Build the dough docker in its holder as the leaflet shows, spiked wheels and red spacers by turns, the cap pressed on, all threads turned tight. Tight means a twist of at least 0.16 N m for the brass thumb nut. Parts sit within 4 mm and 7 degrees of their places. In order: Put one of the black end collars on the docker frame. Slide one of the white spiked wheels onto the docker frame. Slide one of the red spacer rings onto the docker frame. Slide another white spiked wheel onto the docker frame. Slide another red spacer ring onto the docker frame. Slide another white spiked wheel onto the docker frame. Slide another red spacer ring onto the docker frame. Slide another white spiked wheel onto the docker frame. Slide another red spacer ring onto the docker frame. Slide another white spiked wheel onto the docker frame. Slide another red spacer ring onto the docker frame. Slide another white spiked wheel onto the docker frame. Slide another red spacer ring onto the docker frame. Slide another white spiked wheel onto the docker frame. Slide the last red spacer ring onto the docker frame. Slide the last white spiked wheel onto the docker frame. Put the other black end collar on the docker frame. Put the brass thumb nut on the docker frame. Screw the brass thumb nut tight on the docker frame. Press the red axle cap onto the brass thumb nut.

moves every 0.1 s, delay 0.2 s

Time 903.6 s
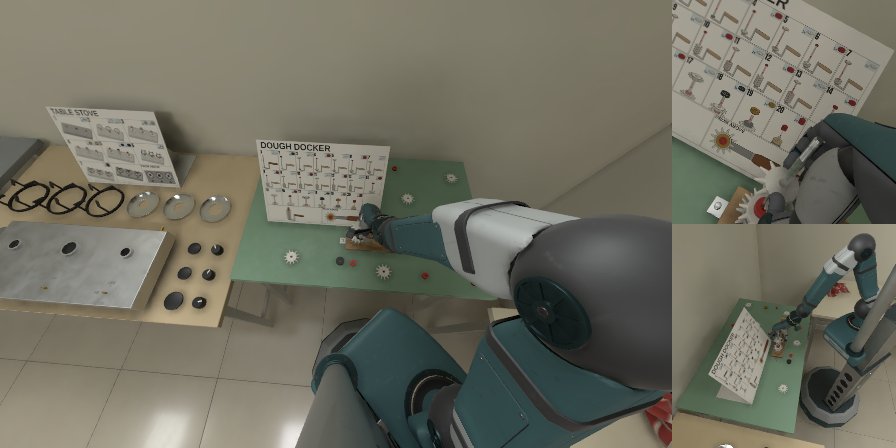C562 R517661335473596504513500599018t517523607i517568608m506545565e541534259 E550562

R501517499t500502499i500496498
R500508500t500501500i500499500
Rt500499500i500501500
Rt499496500i500503500
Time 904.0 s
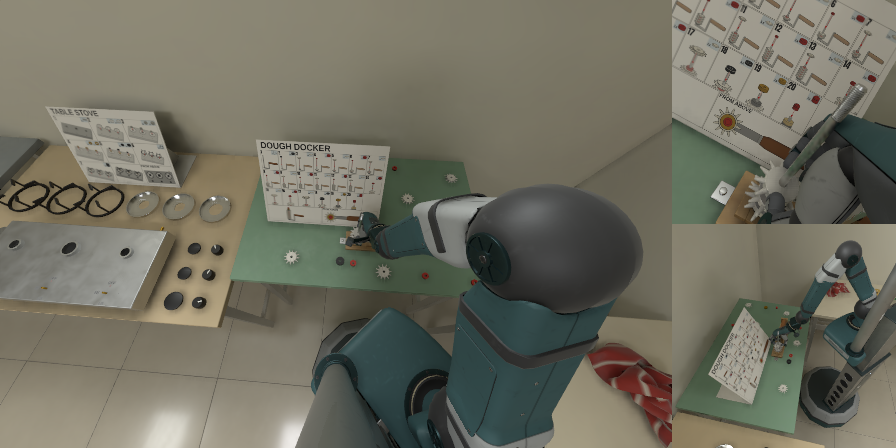C562 R517671335472596504514500599018t517523607i517568608m506545565e538540270 E550562

Rt499494500i499506500
Rt499497500m500499504
Rt500499499i499503499m500500505
Rm500499506
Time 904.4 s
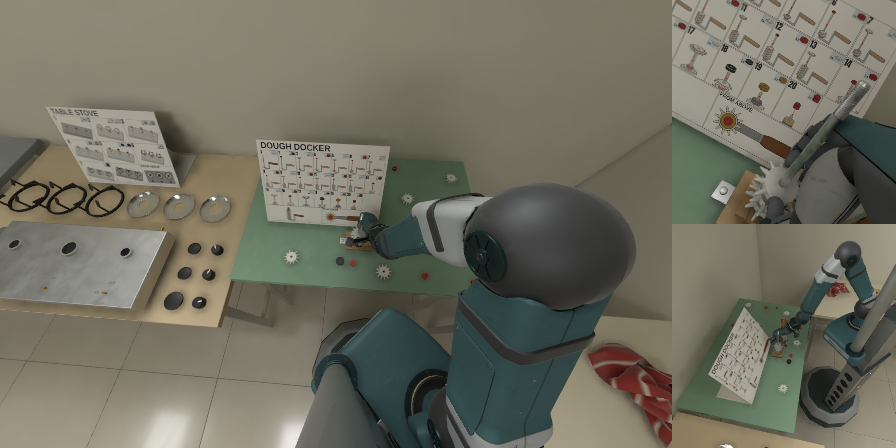C562 R517671335472596504514500599025t516518607i517574608m506544566e538540270 E550562

Rm500499505
hold
Rm500500502
hold
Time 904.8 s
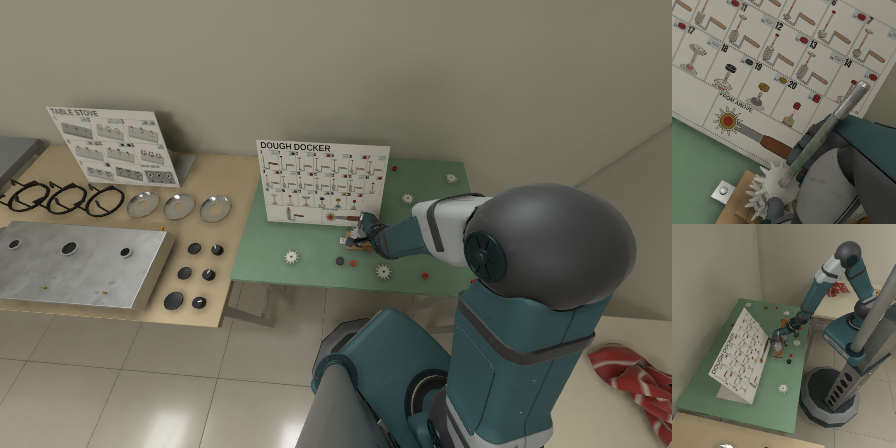C562 R517671335472596504514500599025t516519606i516574608m506543573e538540270 E550562

hold
R501489500
R503476499
R513466497500503500500
R525464498500506500500
R538475509500510500500
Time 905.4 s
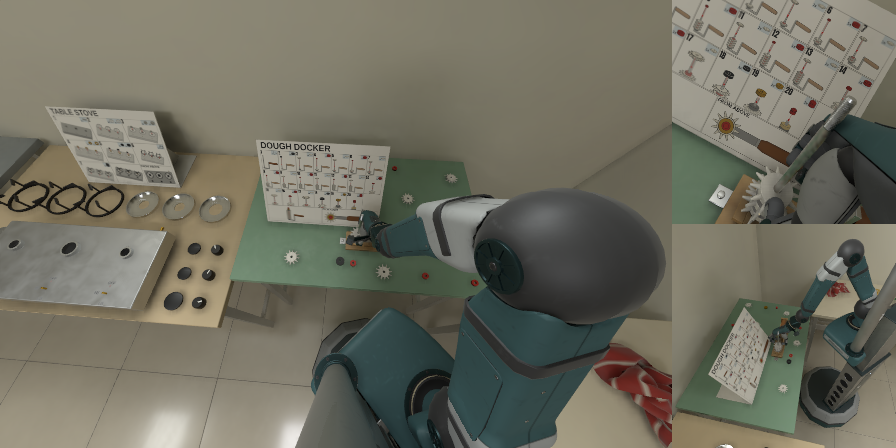C562 R518665335473596504514500599025t516519606i516575607m506543574e541536262 E550562

R547490523500512500500t500504500i500496500
R548503538500513501500
R544510546500512501500t500500501i500499500
R542514548500511501500t500501499i500498499m500500499
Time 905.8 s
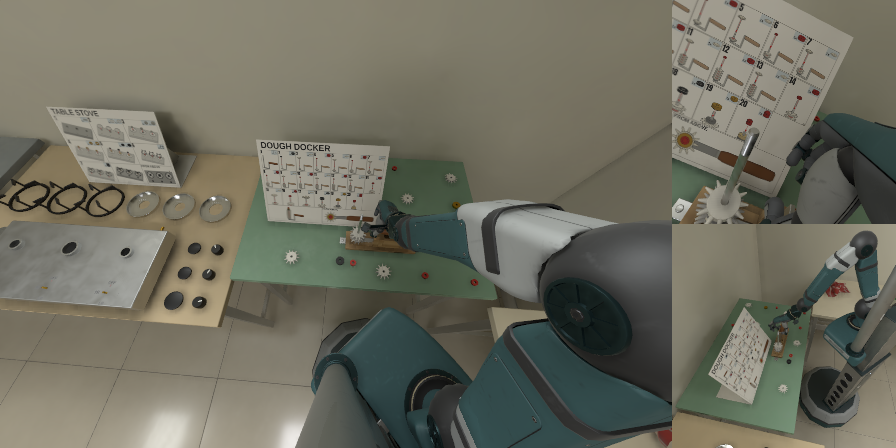C562 R533656341473596508528500596022t516521606i517572608m506543574e547534260 E550562

R542514549501510501500t500502500i500499500m500500501
R543514549501510501500t500501500i500497500m500501500
R543514549501509501500t501501500i500500501m500500501
R541515550502508501500
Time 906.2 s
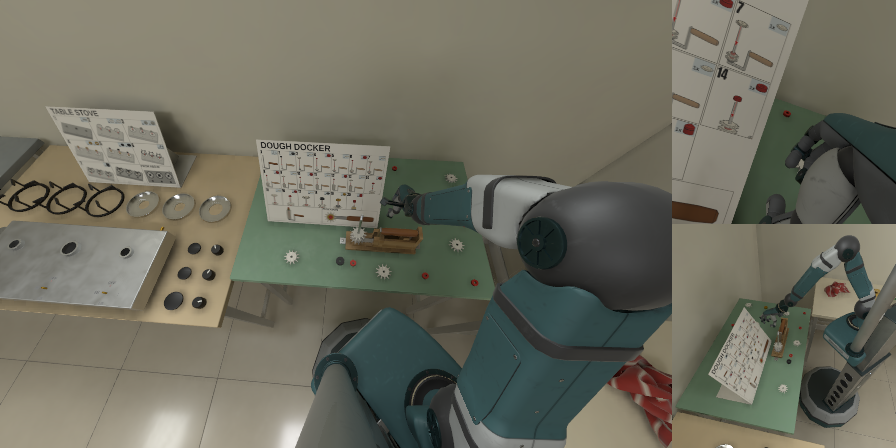C562 R549661360473595512542501591019t516523606i517570607m506543574e552543274 E550562

R538516552502507501500i500501500
R533517554501506501500
R529517555501504500500
R522518557
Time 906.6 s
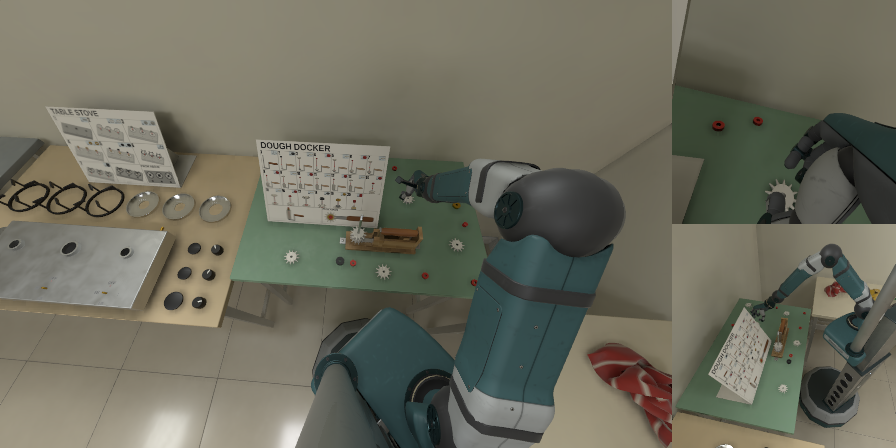C562 R563666378472595516551501586019t517523606i517570608m506543575e557553284 E550562

R515520558
R503522557501499500500
R492523552502498500500
R484518536502497500500
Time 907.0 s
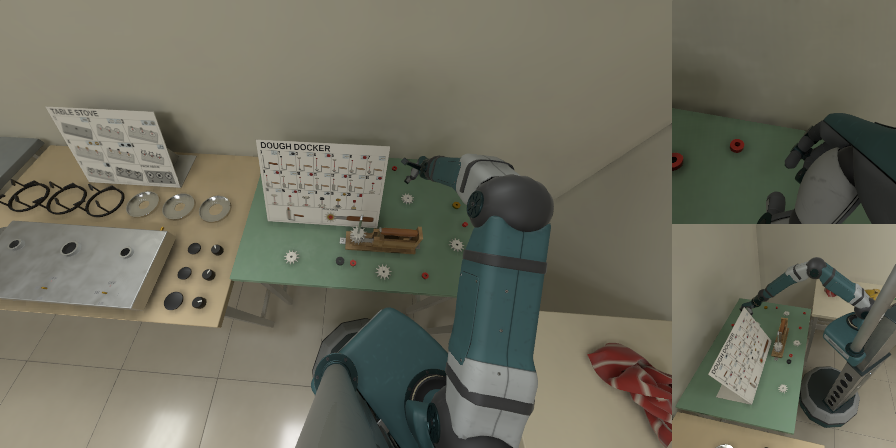C562 R572675405473595516554501584019t517523606i517571608m506543575e561578300 E550562

R481512518502497500500
R486506506501498500500
hold
hold
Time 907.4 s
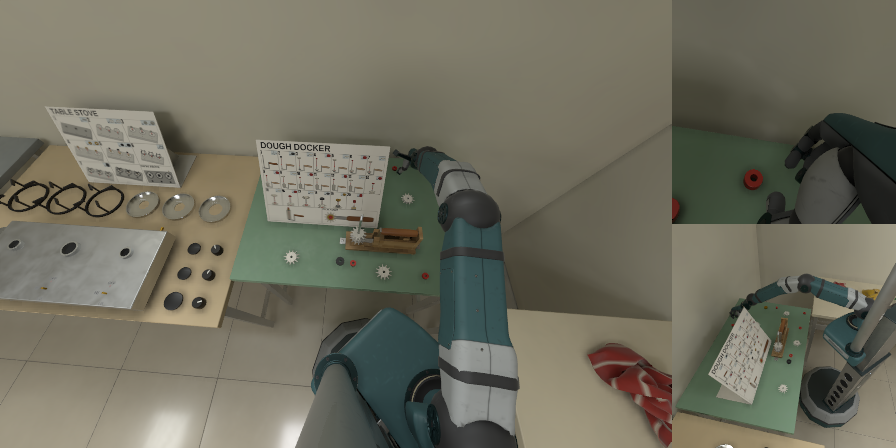C562 R566681417472595516551500586019t517523606i517571608m506543575e559591305 E550562

R499500500
hold
hold
R497506506
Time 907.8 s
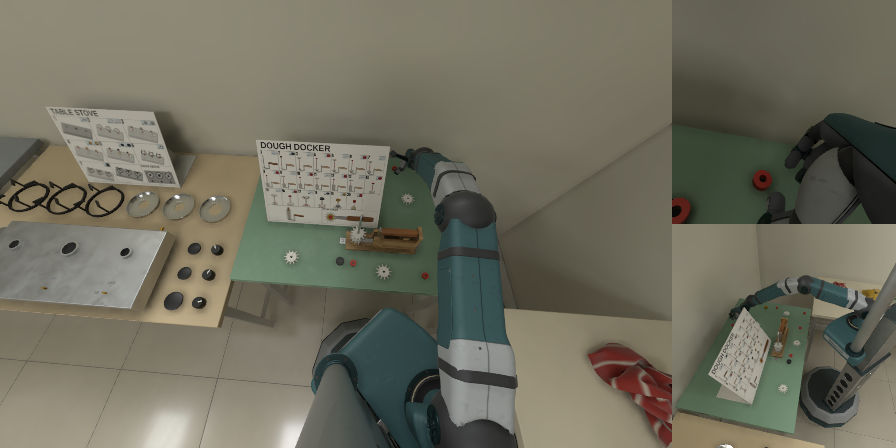C562 R565681417472595516550500586019t517523606i517571608m506543575e559591305 E550562

R494511511500499500500
R493516512
R495515510501499500500
R497514505
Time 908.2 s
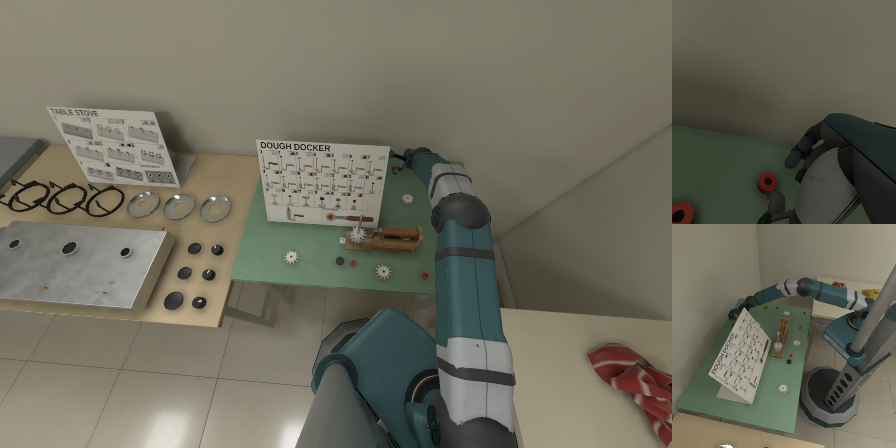C562 R563684420472595516550500587019t517523606i517571608m506543575e558598306 E550562

R499512502
R500508501500500500500
hold
hold
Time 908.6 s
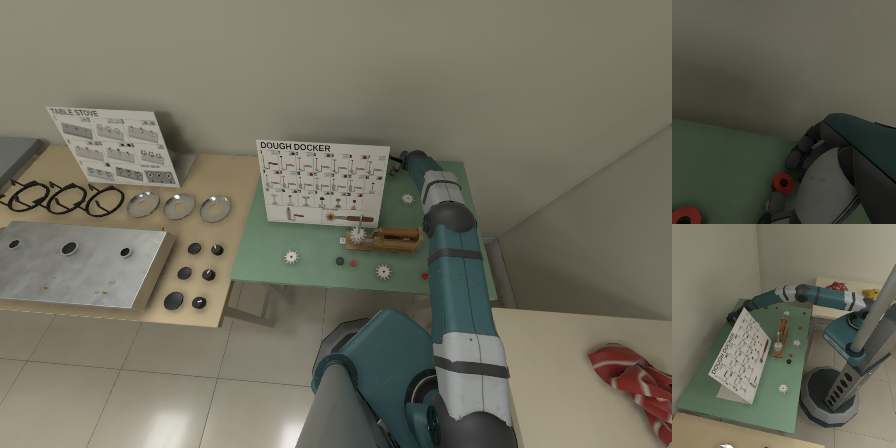C562 R562690422472595516549500587019t517523606i517571608m506543575e558605307 E550562

Rt500505500i500495500
hold
Ri501495500
Ri501495500
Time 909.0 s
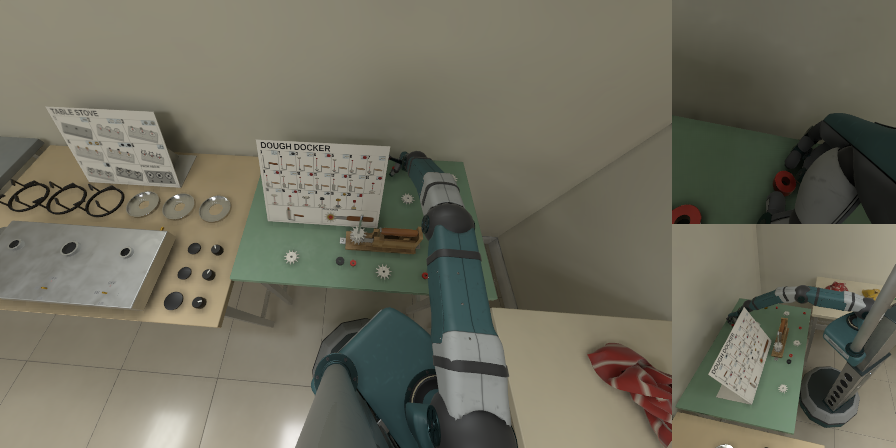C562 R562690423472595516549500587015t517525606i517568608m506543575e558605307 E550562

Rt500501500i500495500
Rt500502500i500495500
Rt500499500i500499500
Rt500501500i500498499m500500498
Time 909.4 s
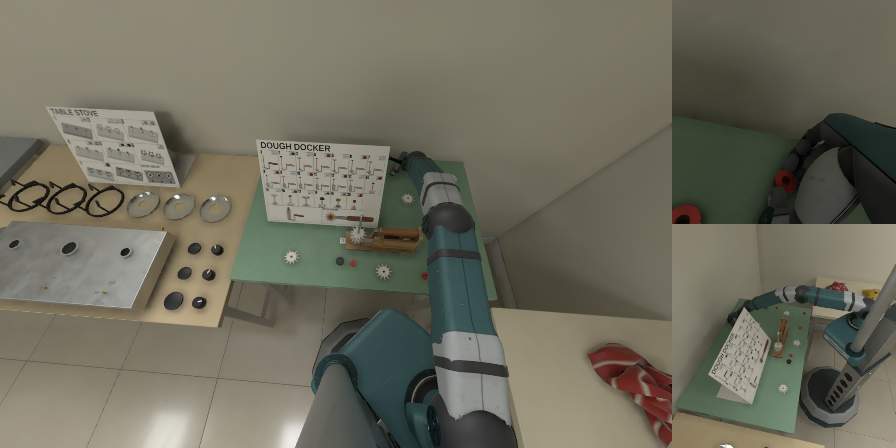C562 R562690422472595516549500587010t517528606i518562608m506543575e558605307 E550562

Rt500504499i501497498m500500497
Ri501496498m500500497
Rt500505498i501494498m500500497
Rt500505498m500500497
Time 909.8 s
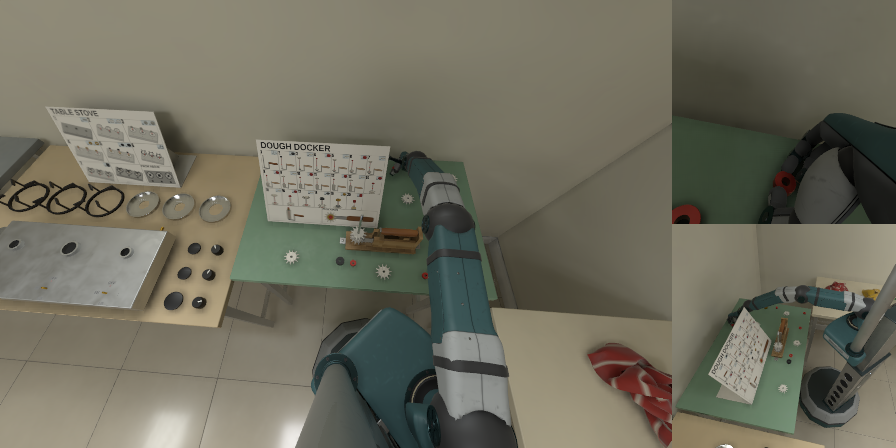C562 R562690422472595516549500587008t518529606i518562608m506543572e558605307 E550562

Ri501493497m500500497
Rm500500497
Rm500500497
R500499500m500500497
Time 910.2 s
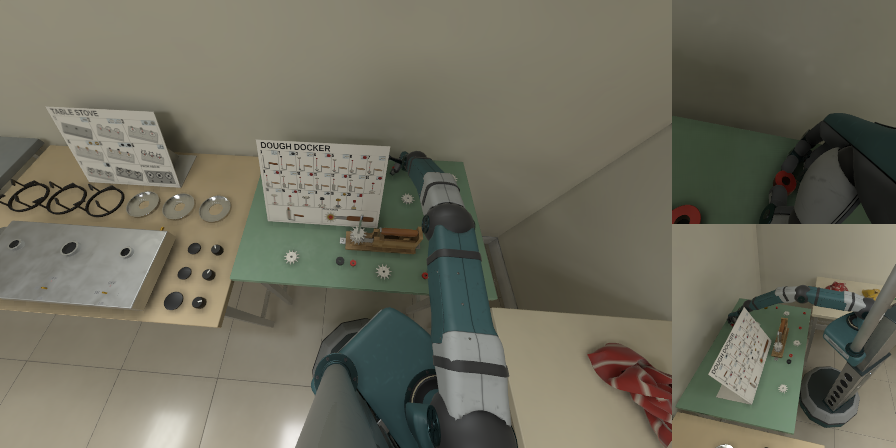C562 R562690423472595516549500587008t518530607i518562608m506543569e558605307 E550562

R502489500m500500497
R505478497500501500500
R516472485500502500500m500501498
R524473471500504500500
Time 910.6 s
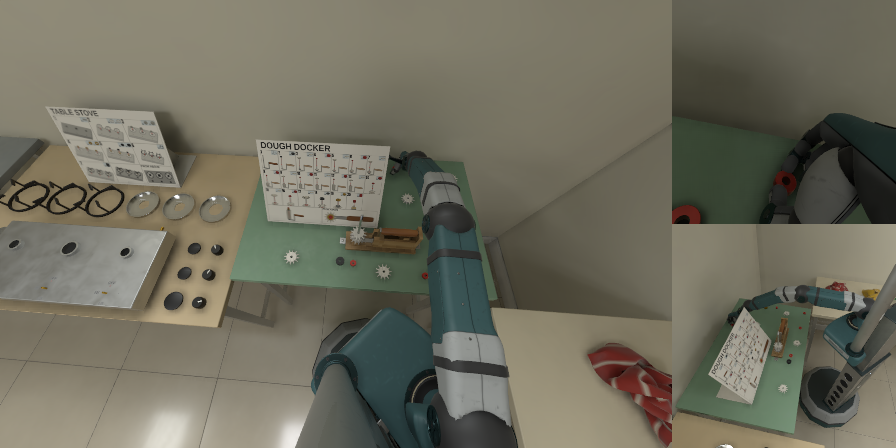C562 R563687422472595516549500587008t518530606i518562608m506544565e558601307 E550562

R518475456
R506477444500502500500
R493477439
R486477440499499500500
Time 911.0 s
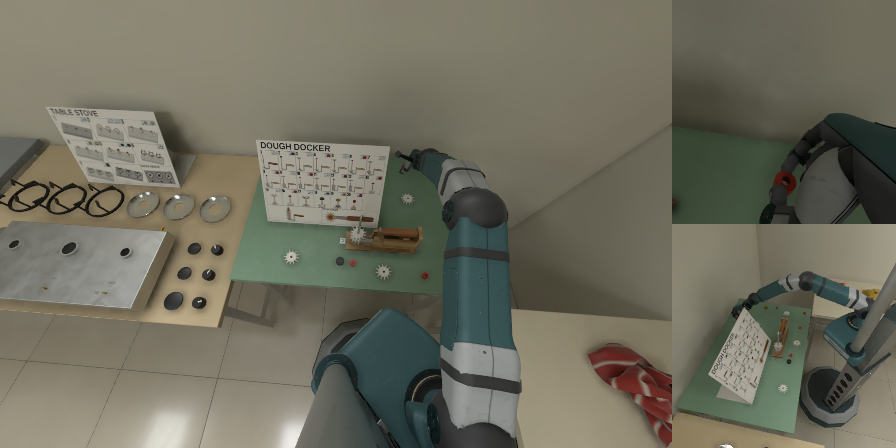C562 R570677409473594518553499585008t518530606i518562608m506545563e560576299 E550562

R478477443498497500500
R472476446498496500500
R467475449499495500500
R464474451499495500500
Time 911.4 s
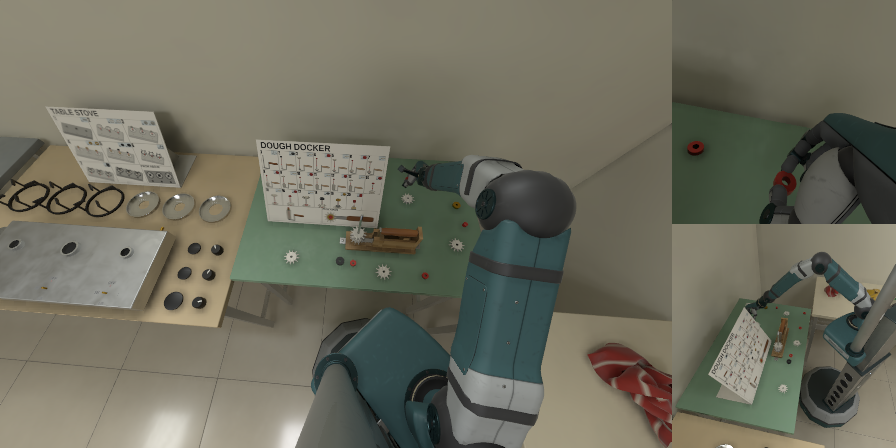C562 R564667385472594518552499586008t518530606i518562608m506545563e557554286 E550562

R462474452499494500500
R462475452499493500500
R462475451499493500500
R462474451498492500500
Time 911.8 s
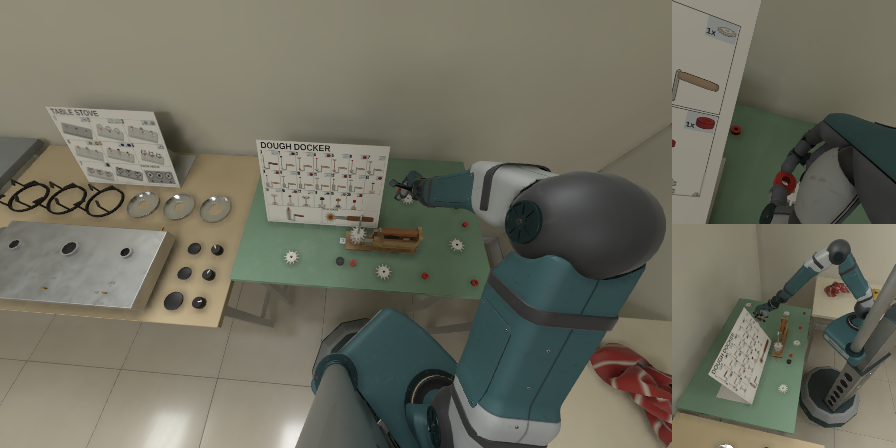C562 R552658367471594516546499589008t518530606i518562608m506545563e553543274 E550562

R462474451499492500500
R461474451499491500500
R461475452499490500500
R463476455499490500500
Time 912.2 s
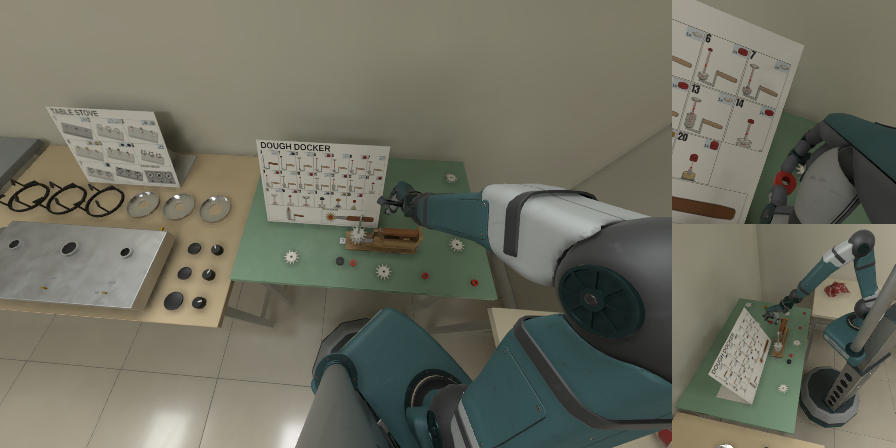C562 R536646344470595513535499594008t518530606i518562608m506545563e547530250 E550562

R470481464499492501500
R478487475499494501500
R487494487
R493498495499498500500
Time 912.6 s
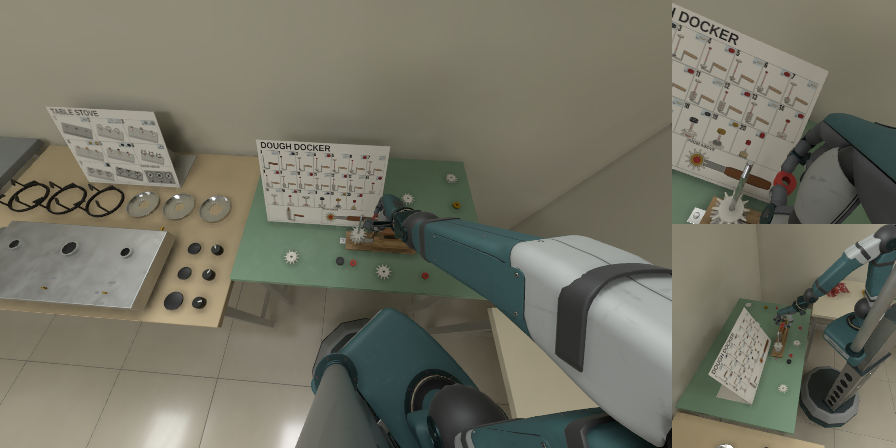C562 R524638328469595509524499597008t518530606i518562608m506545563e547526233 E550562

hold
hold
hold
hold
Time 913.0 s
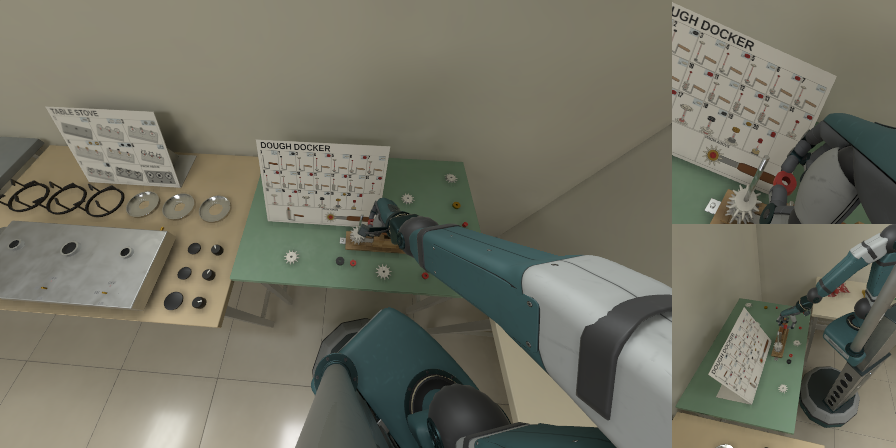C562 R522637326468595507522500598008t518530606i518562608m506545563e547526231 E550562

hold
R499500500
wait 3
R495500510500499500500
R490500519
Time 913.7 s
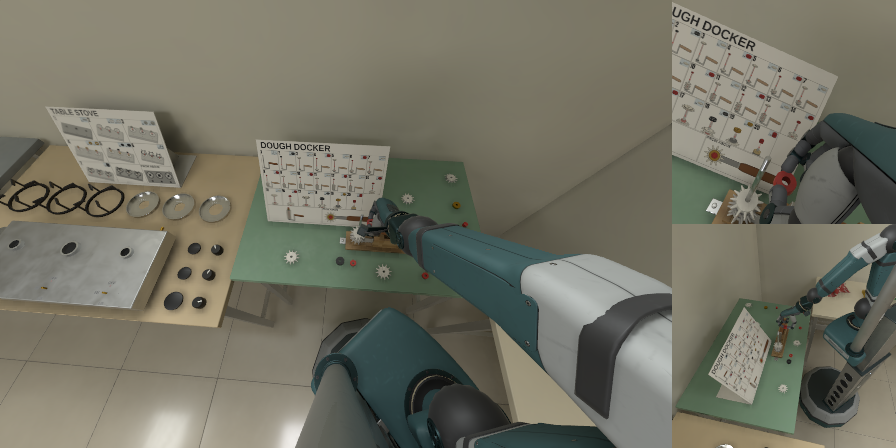C562 R521637326468595507521500598008t518530606i518562608m506545563e547526232 E550562

R488503523500498500500
R489504519
R493506511
R498509504
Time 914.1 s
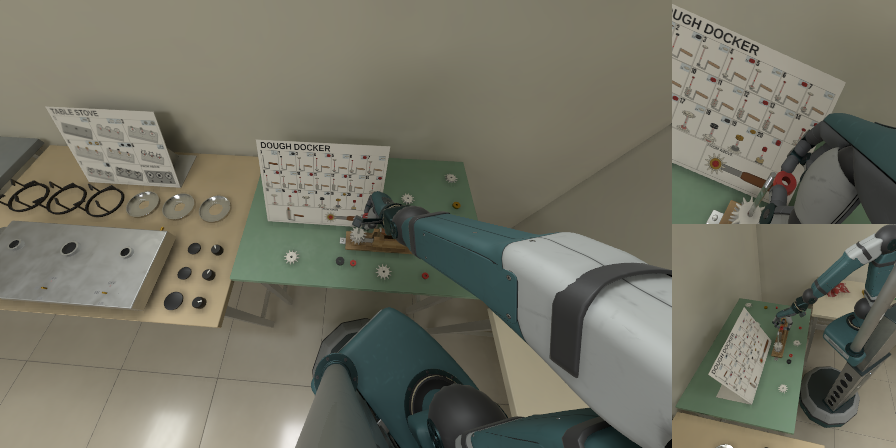C562 R518637333468595506519500598008t518530606i518562608m506545563e545527240 E550562

R500510501
R500510500
R500513500
R500517499
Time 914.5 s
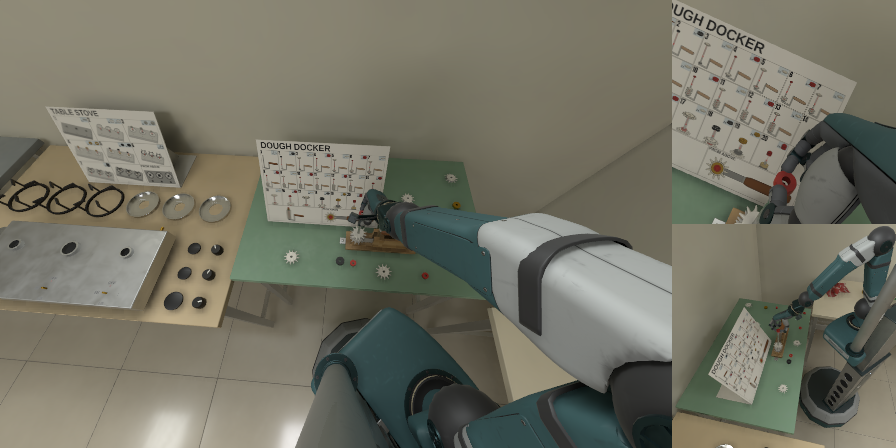C562 R516641335468595506519500598008t518530606i518562608m506545563e544528244 E550562

R500515500
R500511500
R501506499
hold
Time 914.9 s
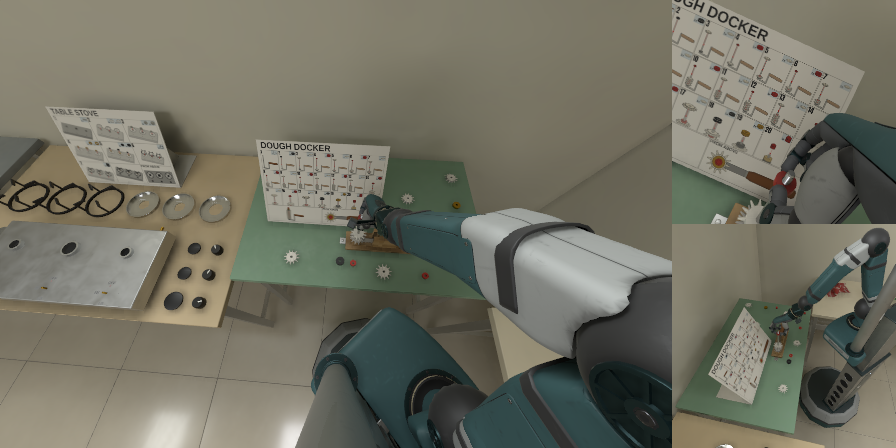C562 R516647335468594506519500598008t518530606i518562608m506545563e543530249 E550562

R500500500
hold
R500501500
R500508500
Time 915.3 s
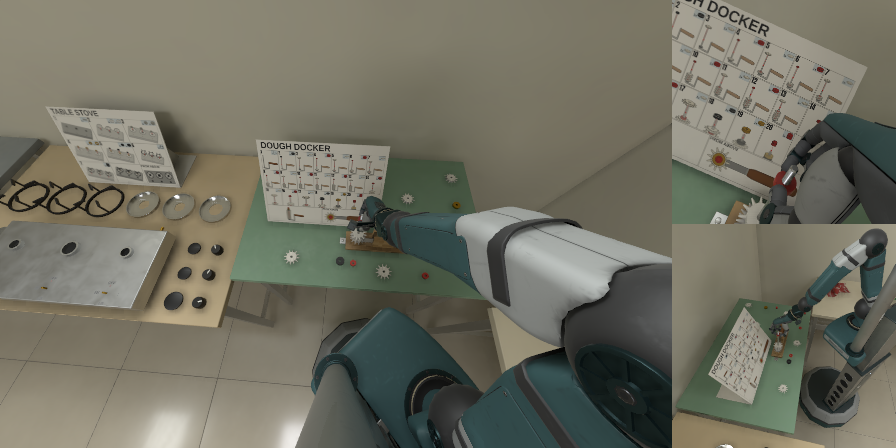C562 R516648335468594506519500598008t518530606i518562608m506545563e543530249 E550562

R500518500
R500530500
R500538500
R500538500
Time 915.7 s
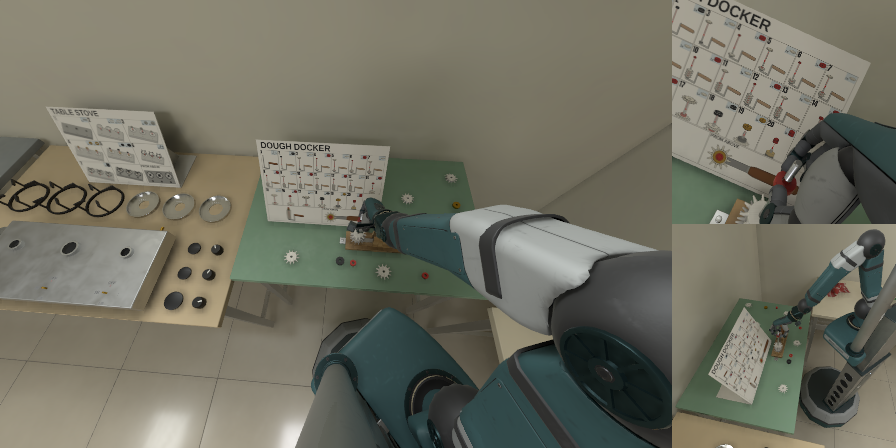C562 R516653335468595506519500598008t518530606i518562608m506545563e542532256 E550562

R500533500
R500524500
R501515499t500503498i501494497
R501507499t500501499i500498499
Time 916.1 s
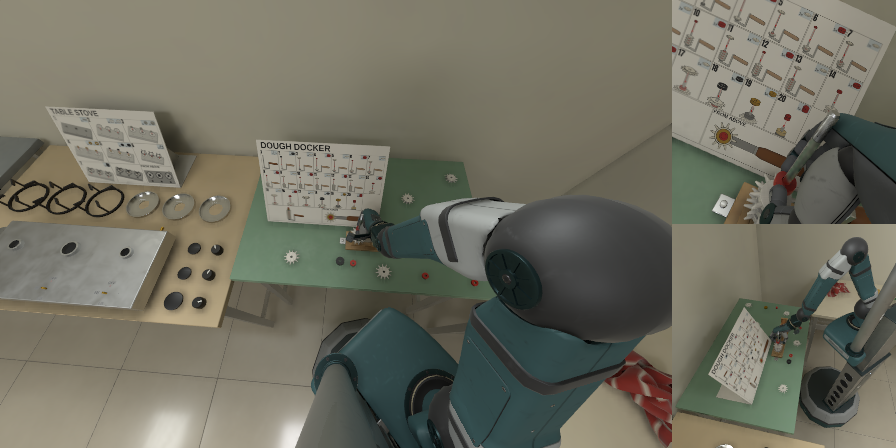C562 R516666335468595506519500598008t518530606i518562608m506545563e539538266 E550562

R501502499500500500500t500499500i500501500
R500500500t500496500i500503500
Rt499494500i499505500
Rt499495500i499506499m500499505
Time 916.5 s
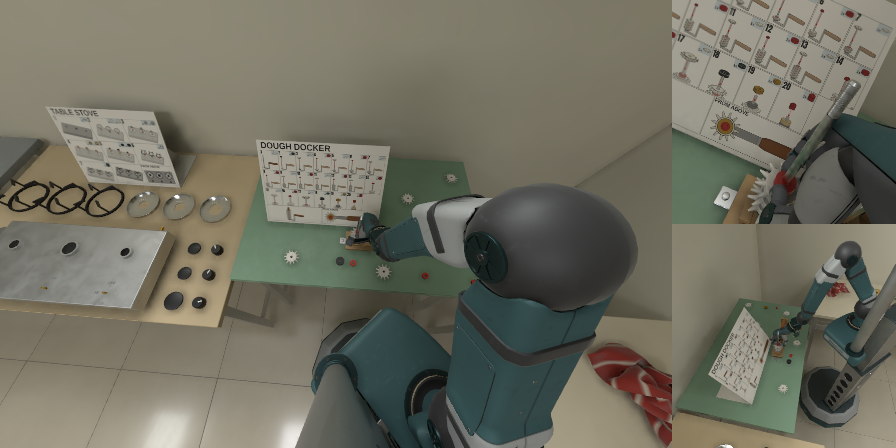C562 R516670335468595506519500598009t518530606i518563608m506545563e538540269 E550562

Rt499498500i499503499m500500506
Ri500501500m500500506
Rt500501500m500500506
hold
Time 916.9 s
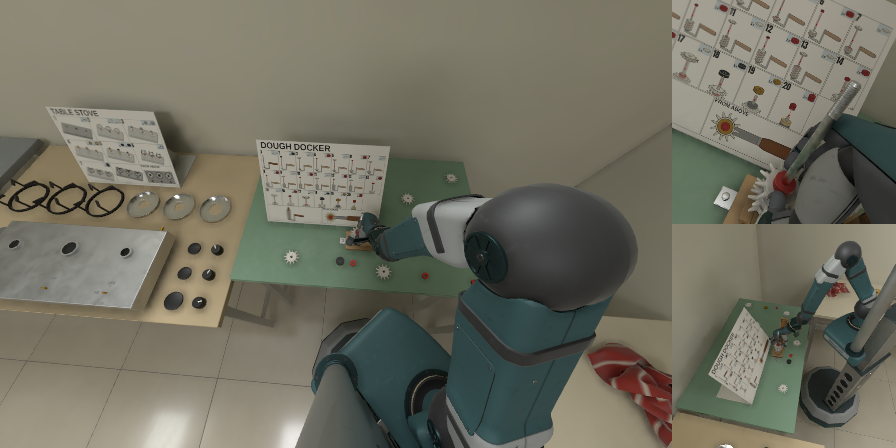C562 R516670335468595506519500598017t517524606i517569608m506544568e538540269 E550562

Rm500500503
hold
hold
hold
R501488500
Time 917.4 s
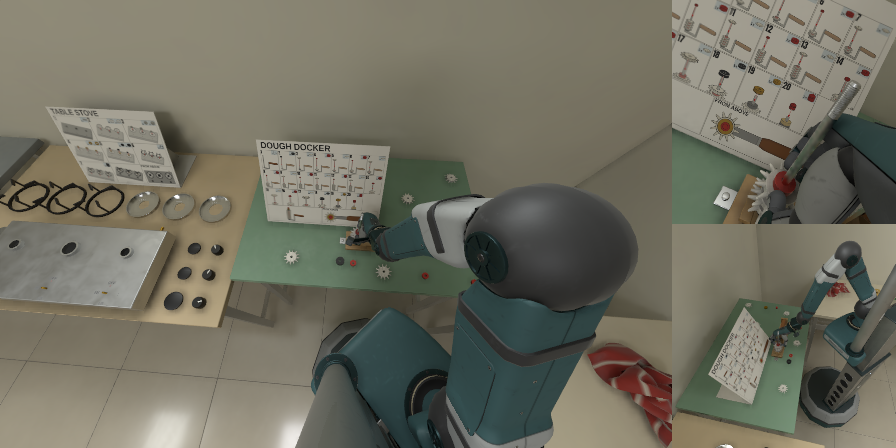C562 R516670335468595506519500598016t517525606i517569608m506544574e538540269 E550562

R504475499500501500500
R515464496500503500500
R529463497500507500500
R543474508500511500500
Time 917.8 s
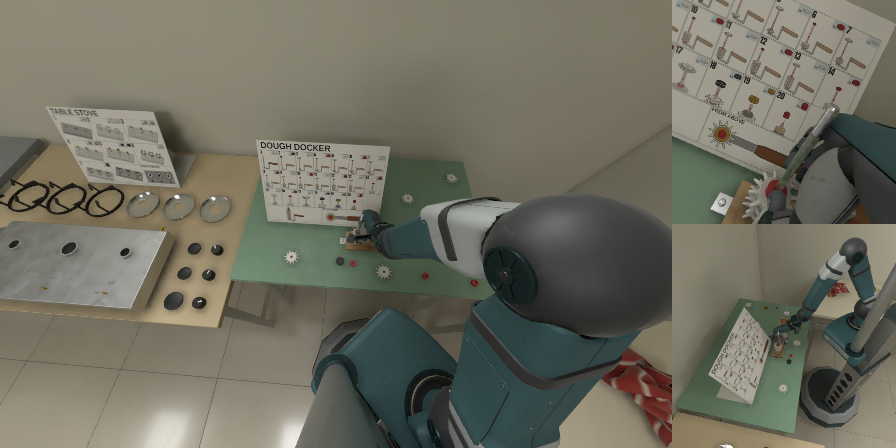C562 R517664334468594507520500598016t517525606i517569608m506544574e540537265 E550562

R552488522500513500500t499494500i499506499
R554502535500513500500t497487506i498514505
R553511542500512500500t498488506
R551519543500511499500t499492504i499507504
